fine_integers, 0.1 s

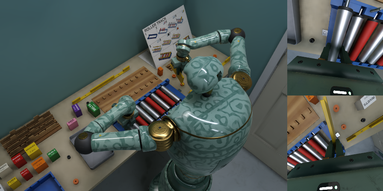R 426 -217 1003, 0 0 -100, -27 -96 0, 7. L 325 233 930, -1 0 -100, 12 -99 0, 31. Base. Camera -296 609 2134, 49 -38 -79, -59 -80 1
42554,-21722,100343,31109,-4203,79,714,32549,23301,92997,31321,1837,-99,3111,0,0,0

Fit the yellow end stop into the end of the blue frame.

40337,-20408,100299,31338,-1886,74,11,32552,23300,93060,31321,1839,-75,12,-1,-1,0
